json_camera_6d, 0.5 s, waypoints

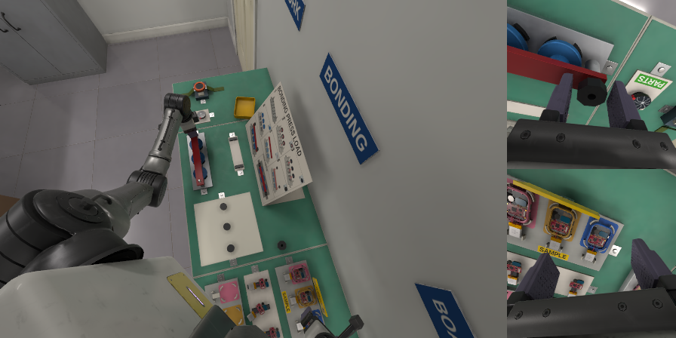R 200 478 596, 16 27 95, 71 64 -30, 94. L -278 -177 895, 1 36 93, -36 -87 34, 46. Base. Head 41 69. Camera 845, 0 -36 -93
{"right": {"position": [0.200, 0.478, 0.596], "rotation": [0.686, -0.723, 0.089, 0.710, 0.636, -0.303], "gripper": 0.094}, "left": {"position": [-0.278, -0.177, 0.895], "rotation": [-0.932, 0.341, -0.120, -0.361, -0.868, 0.341], "gripper": 0.046}, "base": [0.000, 0.000, 0.000], "head": [0.713, 1.199]}

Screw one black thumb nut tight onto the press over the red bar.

{"right": {"position": [0.200, 0.478, 0.596], "rotation": [0.686, -0.723, 0.089, 0.710, 0.636, -0.302], "gripper": 0.094}, "left": {"position": [-0.278, -0.177, 0.895], "rotation": [-0.392, 0.857, -0.334, -0.920, -0.365, 0.144], "gripper": 0.027}, "base": [0.000, 0.000, 0.000], "head": [0.712, 1.199]}
